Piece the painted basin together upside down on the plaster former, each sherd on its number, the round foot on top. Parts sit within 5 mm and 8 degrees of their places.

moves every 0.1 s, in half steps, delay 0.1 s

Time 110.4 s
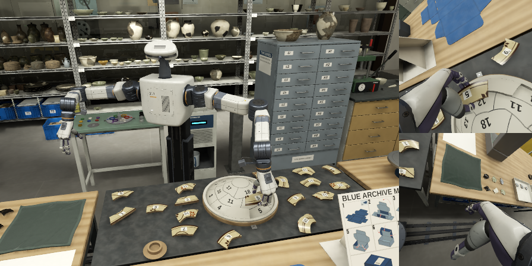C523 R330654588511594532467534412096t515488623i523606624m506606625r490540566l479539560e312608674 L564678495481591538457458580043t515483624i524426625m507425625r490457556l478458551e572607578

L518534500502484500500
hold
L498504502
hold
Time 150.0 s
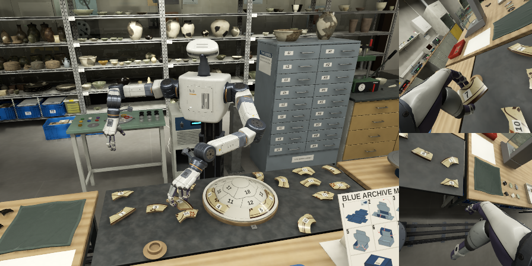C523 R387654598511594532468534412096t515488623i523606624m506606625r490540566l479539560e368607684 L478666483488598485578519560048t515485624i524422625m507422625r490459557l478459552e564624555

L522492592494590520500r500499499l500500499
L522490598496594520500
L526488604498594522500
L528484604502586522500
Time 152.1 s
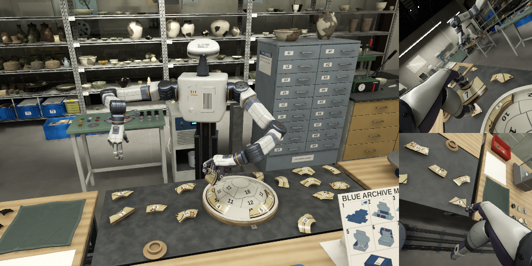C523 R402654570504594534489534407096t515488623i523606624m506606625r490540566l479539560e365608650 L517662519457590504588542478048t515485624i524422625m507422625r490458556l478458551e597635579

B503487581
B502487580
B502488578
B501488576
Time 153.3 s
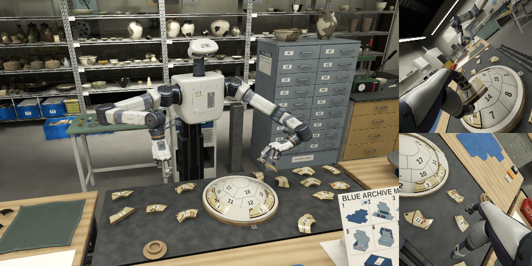C523 R458654528485594531539534415096t515488623i523606624m506606625r490540566l479539560e385608576 L583662545461590481586543528048t515485624i524422625m507422625r490458556l478458551e620635638

hold
hold
hold
hold
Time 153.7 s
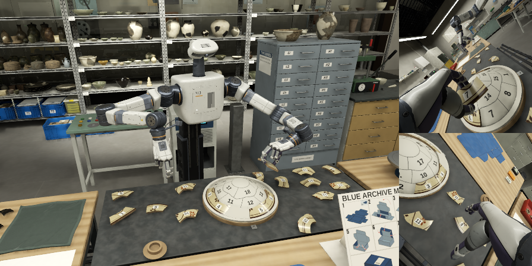C523 R459654528485594531540534415096t515488623i523606624m506606625r490540566l479539560e385607576 L583662546461590481586542528048t515485624i524422625m507422625r490458556l478458551e620635638

hold
hold
hold
L500514502
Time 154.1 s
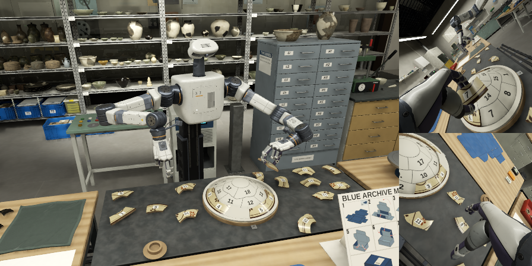C523 R459654528485594531540534415096t515488623i523606624m506606625r490540566l479539560e385607576 L584662546461590481586543528048t515485624i524422625m507422625r490458556l478458551e620635638

L500528502
L500542502
L498546500500500498500
L498554502
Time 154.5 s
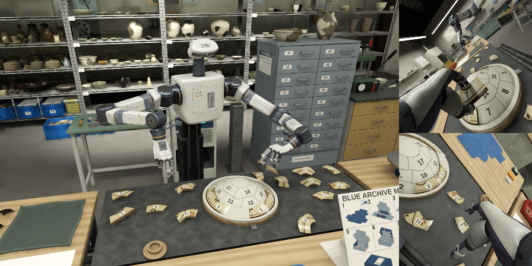C523 R459654528485594531540534415096t515488623i523606624m506606625r490540566l479539560e385607576 L584666546461590481586543528048t515485624i524422625m507422625r490458556l478458551e619637639

L498556502500502498500
L498558502500502498500
L496556500
L496552500500500498500
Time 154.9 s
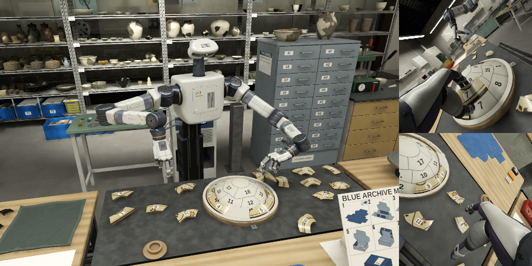C523 R459654528485594531540534415096t515488623i523606624m506606625r490540566l479539560e385607576 L583678546462591482587541527048t515485624i524422625m507422625r490458556l478458551e616641638

L494544500e492508496
L492536498500500498500
L492528496
L490522496
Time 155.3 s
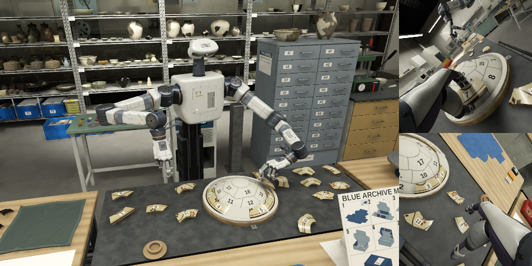C523 R459654528485594531540534415096t515488623i523606624m506606625r490540566l479539560e385607576 L582688546463591482587540527048t515485624i524422625m507422625r490458556l478458551e614644637

L490516496
L496510492500504500500
L502504490500508500500
L502500492
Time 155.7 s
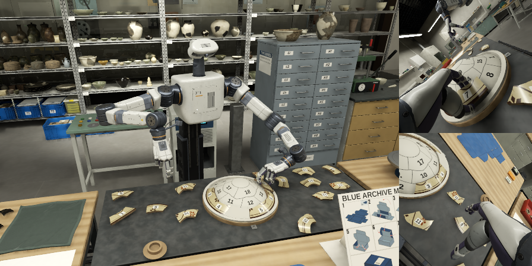C523 R459654528485594531540534415096t515488623i523606624m506606625r490540566l479539560e385607576 L580691545463591482588540527048t515485624i524422625m507422625r490458556l478458551e612645635

hold
hold
hold
hold
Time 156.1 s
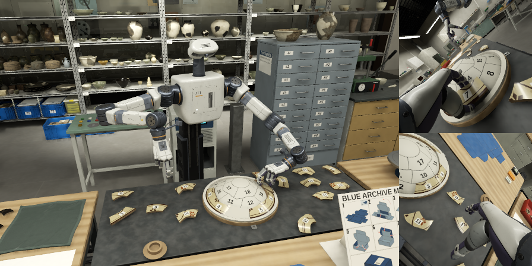C523 R459654528485594531540534415096t515488623i523606624m506606625r490540566l479539560e385607576 L581692544463591483588540524048t515485624i524422625m507422625r490458556l478458551e611645633

hold
L500498502
hold
hold
hold
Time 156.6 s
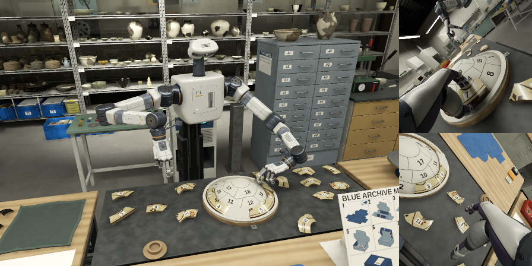C523 R459654528485594531540534415096t515488623i523606624m506606625r490540566l479539560e385607576 L581691544463591483588540524048t515485624i524422625m507422625r490458556l478458551e611645633

Lt500491499i499504500m500504499
Lt500497500i500501500m500501500
Lt500501500i500499500m500499500
Lt500503500i500497500m500497500
Lt500503500i500497500m500497500
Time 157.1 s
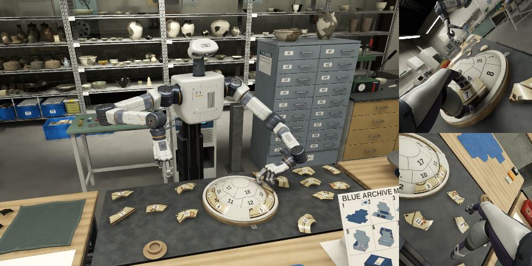C523 R459654528485594531540534415096t515488623i523606624m506606625r490540566l479539560e385607576 L581691544463591483588540524050t514486625i524421625m507421625r490458556l478458551e611645633

Lm500498500r500500501l500500501
Lr500500503l500501504
L502498502r500501503l500501503
L506494502r500502506l501502505
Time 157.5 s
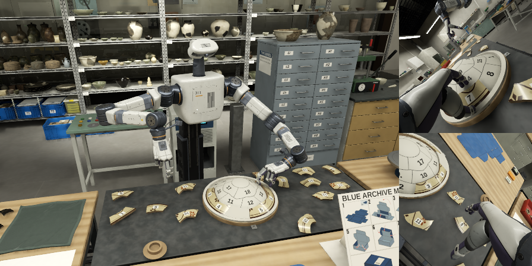C523 R459654528485594531540534415096t515488623i523606624m506606625r490540566l479539560e385607576 L581691544463591483588540524055t514489625i524418625m507418625r490458557l478459552e611645633

L508490502l501500503
L510484504r500500504l500499503
L520474510502498498500r500500502l500500502
L536466516508496498500r500500502
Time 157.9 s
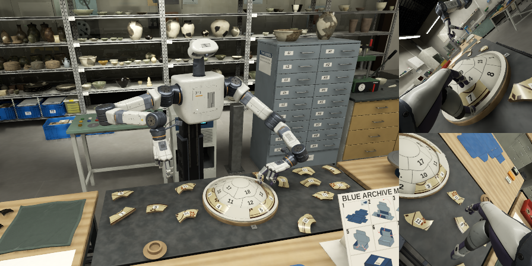C523 R459654528485594531540534415096t515488623i523606624m506606625r490540566l479539560e385607576 L582689545463591483588540524055t514489625i524418625m507418625r490459563l478460557e612644634

L564466528524486494500
L584474538542474490500r500500502l501500501
L600482544558458484500r500500501e544448522
L604490546568448482500l501501501
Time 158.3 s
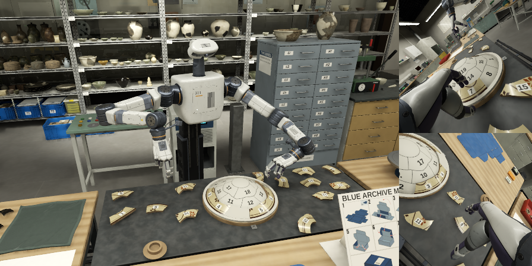C523 R459654528485594531540534415096t515488623i523606624m506606625r490540566l479539560e385607576 L594683550468595495587531539055t514489625i524418625m507418625r490460565l478460559e618638638

L604492544570440480500
L598496542568434478500
L588498538562430476500
L586498538556424474500
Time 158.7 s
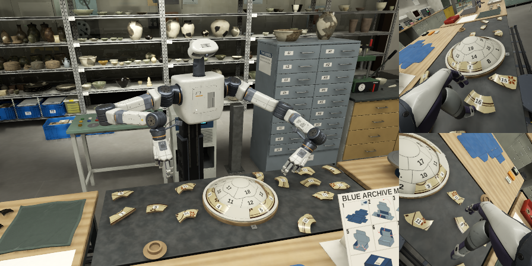C523 R459654528485594531540534415096t515488623i523606624m506606625r490540566l479539560e385607576 L615681561476593529564492576055t514489625i524418625m507418625r490460566l479461560e625628641

L584498538546420472500e526460528
L582498540536416470500
L578496540526414468500
L578496540520412464500
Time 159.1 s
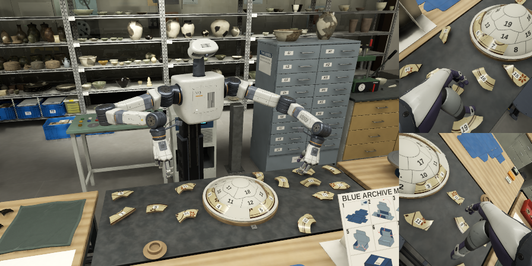C523 R459654528485594531540534415096t515488623i523606624m506606625r490540566l479539560e385607576 L633681569472585545510456589055t514489625i524418625m507418625r490460566l479461560e630621647

L574496540516412464500
L574496542512410464500
L576498542506410464500
L576498542504410464500
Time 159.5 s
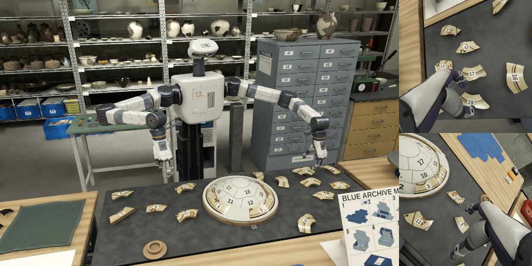C523 R459654528485594531540534415096t515488623i523606624m506606625r490540566l479539560e385607576 L648680577467587536447452569055t514489625i524418625m507418625r490460566l479461560e634616658

L578498544500410464500e508484524
L582498548498408464500
L590498550494410464500
L594498552492414464500
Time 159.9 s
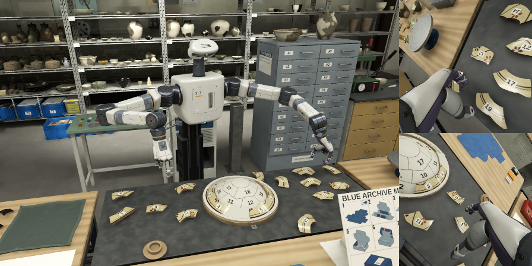C523 R459654528485594531540534415096t515488623i523606624m506606625r490540566l479539560e385608576 L665680586474595516406471520055t514489625i524418625m507418625r490460566l479461560e636614664

L592502552492426468500
L582506546492442474500
L562512534494460482500
L540518522496476488500
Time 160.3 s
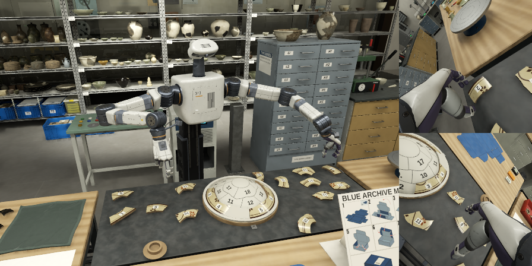C523 R459654528485594531540534415096t515488623i523606624m506606625r490540566l479539560e385608576 L684680595491600501405492470055t514489625i524418625m507418625r490460566l479461560e636615665

L518514510498488494500
hold
hold
hold
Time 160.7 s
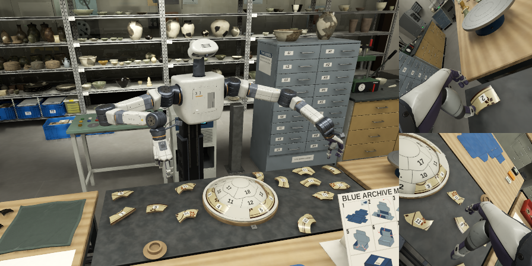C523 R459654528485594531540534415096t515488623i523606624m506606625r490540566l479539560e385608576 L690683598497600498409496459055t514489625i524418625m507418625r490460566l479461560e635616664

L500500500
L500504498t501501500i500498500m500498500
L502522492
L502542484
L502556482502500500500t500501500e488518464
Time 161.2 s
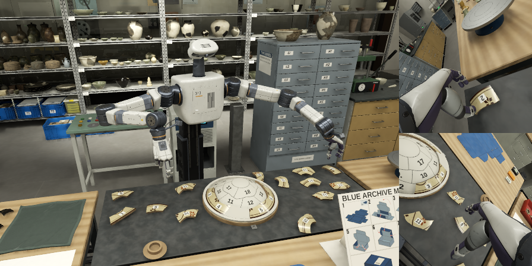C523 R459654528485594531540534415096t515488623i523606624m506606625r490540566l479539560e385608576 L690684598497600498409496459057t515489625i524417625m507417625r490460566l479461560e635617663

L500562484
L500556490
L500548496
L500534500
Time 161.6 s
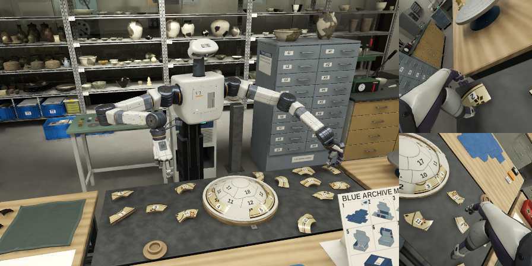C523 R459654528485594531540534415096t515488623i523606624m506606625r490540566l479539560e385608576 L690696594497600499409497459058t515490625i524417625m507416625r490460566l479461560e632622656

L498524500
hold
L500504500
hold
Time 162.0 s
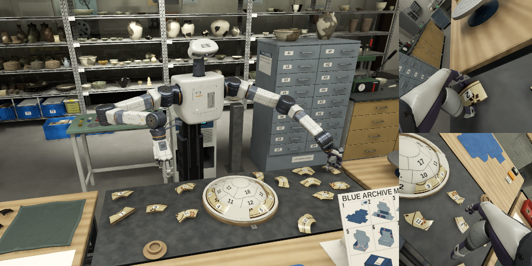C523 R459654528485594531540534415096t515488623i523606624m506606625r490540566l479539560e385608576 L690702595497600499409497459058t515490625i524417625m507416625r490460566l479461560e631625654

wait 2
Lt500495500i500505500m500505500
hold
Li500505500m500505500
Lt500496500i500505500m500505500
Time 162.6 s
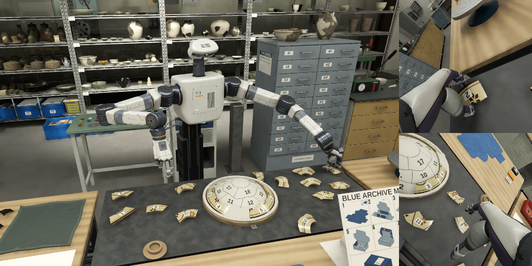C523 R459654528485594531540534415096t515488623i523606624m506606625r490540566l479539560e385608576 L690701594497600499409497459051t515486625i524421625m507421625r490460566l479461560e631625654

Lt500501500i500501500m500505500
Li500499500m500505500
Lt500496500i500502500m500501500
Lt500489499i499505499m499501499r500500498l500499498
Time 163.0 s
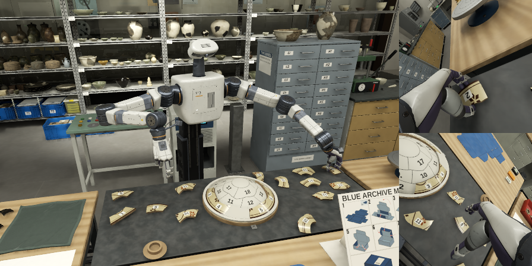C523 R459654528485594531540534415096t515488623i523606624m506606625r490540566l479539560e385608576 L690701595497600499409497459050t515488625i524422625m507425626r490460566l479461560e631625654

Lt501485498i499506499m499503499r500500497l500500497
Lt501488498r500500497l501500497
L500486500t501488498i500507499m500506498r500500497l501500497
L498460500i500508499r500500497
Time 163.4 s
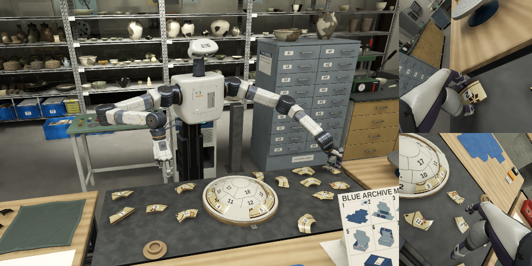C523 R459654528485594531540534415096t515488623i523606624m506606625r490540566l479539560e385608576 L690701595497600499409497459047t515485624i524422625m506423625r490460563l479461557e631625654

L486432496500510500500r500500497l500500498
L462416492500524502500m500506499r500500497l500500498
L430418486498542504500e522454568
L400428478498558506500r500499497l500499498
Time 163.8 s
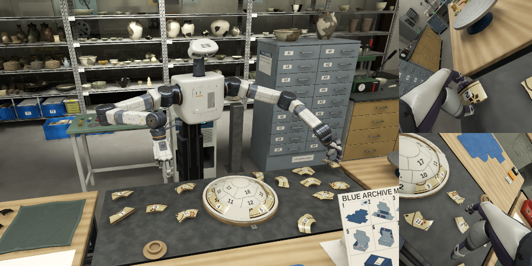C523 R459654528485594531540534415096t515488623i523606624m506606625r490540566l479539560e385608576 L685688593496600499405496469046t515485624i524423625m506424625r490460559l479461554e634619660

L378446475498574508500
L368462471500582510500
L362474469502590510500r499499499l500499499
L364482469502594510500e502486528
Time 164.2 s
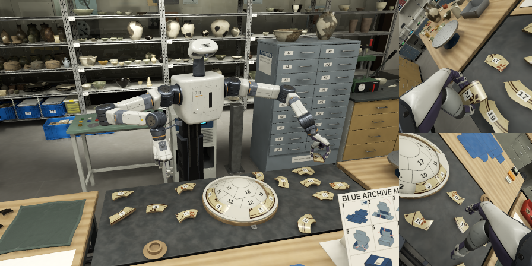C523 R459654528485594531540534415096t515488623i523606624m506606625r490540566l479539560e385607576 L660677588492600502403491521046t515485624i524423625m506424625r490459557l479460552e637613674

L366488469504598510500e502486516
L368490469506600510500r500498499l500499499
L372494471506602510500
L376496471508602508500
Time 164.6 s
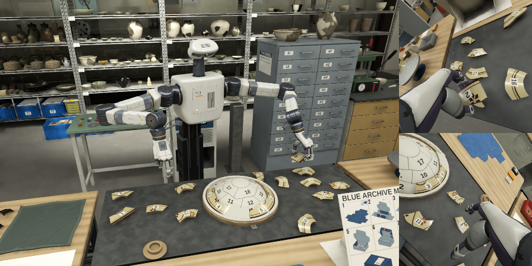C523 R459654528485594531540534415096t515488623i523606624m506606625r490540566l479539560e385608576 L633675583491599513439484577046t515485624i524423625m506424625r490457556l478458551e637611678

L378498471508600506500
L376498469508600506500
L378498471510600504500e492504426
L378500473510600500500e488502416
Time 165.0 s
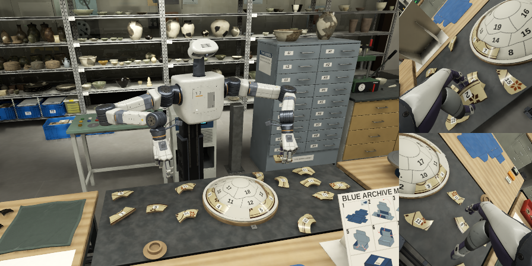C523 R459654528485594531540534415096t515488623i523606624m506606625r490540566l479539560e385608576 L608674578500597523504477597046t515485624i524423625m506424625r490457556l478458551e637612670

L378500475508600498500e480506406
L378502477508600498500e472508400
L376500475508600496500
L376502477506598494500
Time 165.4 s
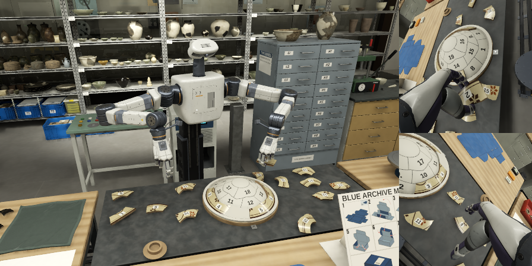C523 R459654528485594531540534415096t515488623i523606624m506606625r490540566l479539560e385607576 L584674573518596522566471569046t515485624i524423625m506424625r490457556l478458551e633613651

L370504477506600494500
L368504477504600492500
L364504477502598492500e407502382
L364506477500592492500e398496390
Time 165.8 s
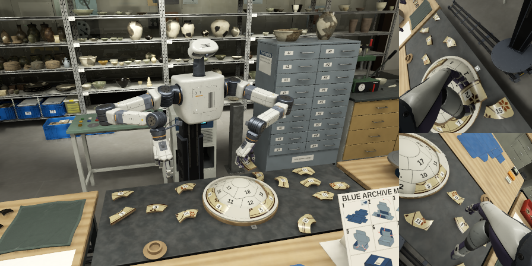C523 R459654528485594531540534415096t515488623i523606624m506606625r490540566l479539560e385607576 L558675567535594506593465509046t515485624i524423625m506424625r490457556l478458551e619615626

L360510477498588492500
L364516479498582492500
L372520479498572494500
L390522478498556496500
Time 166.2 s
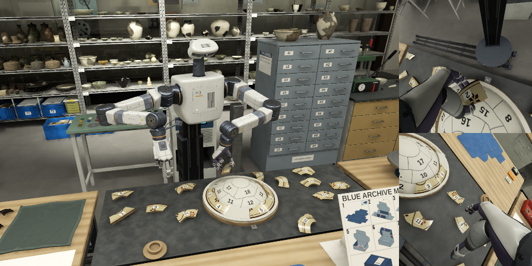C523 R459654528485594531540534415096t515488623i523606624m506606625r490540566l479539560e385608576 L530677562537591483579459454046t515485624i524423625m506424625r490457556l478458551e596616606

L418526478496540498500
L456530480496526500500e444526484
L484528486498516500500e472530498
L498516494e490520502
